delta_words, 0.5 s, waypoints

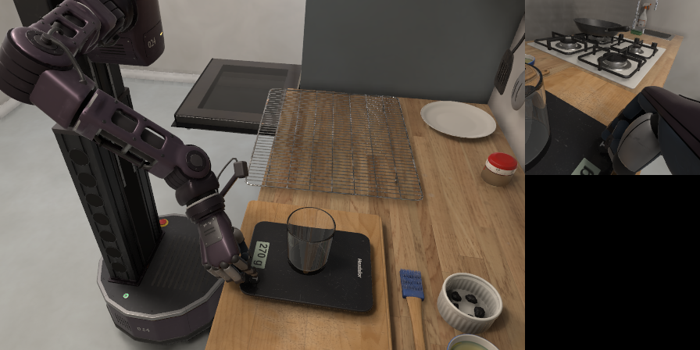R -16 539 410, 54 84 -2, 3 -4 -100, 0, tips 18 37 68, 14 41 105, 5 37 62, -8 34 56, -19 33 50. Camera 604, 0 63 78, 100 0 0

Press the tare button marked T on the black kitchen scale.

R left 22 up 52 away 2 tipright 1t501500500i500499500m500500500r500500500l500500500
